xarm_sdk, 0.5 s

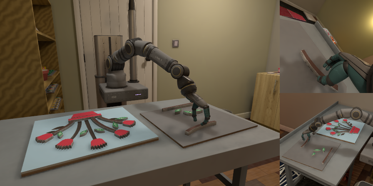R 666 210 44, 0 0 -100, 97 24 -1, 28, tips 13 19 105, 18 60 105, 4 60 106. Base. Camera 1211 -233 329, -92 32 -24, 33 94 -2
arm.set_servo_cartesian([666.5, 210.4, 44.5, -179.7, 0.1, 103.8])
arm.set_gripper_position(298)
arm.move_thumb(13.2, 18.8, 104.8)
arm.move_index(17.9, 59.6, 105.3)
arm.move_middle(3.6, 59.7, 105.6)
base.move(0.0, 0.0, 0.0)

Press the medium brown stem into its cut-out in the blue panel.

arm.set_servo_cartesian([667.3, 208.8, 40.1, -179.7, 0.1, 104.6])
arm.set_gripper_position(212)
arm.move_thumb(12.2, 23.8, 104.8)
arm.move_index(17.9, 54.1, 105.3)
arm.move_middle(3.6, 54.7, 105.6)
base.move(0.1, 0.0, 0.0)
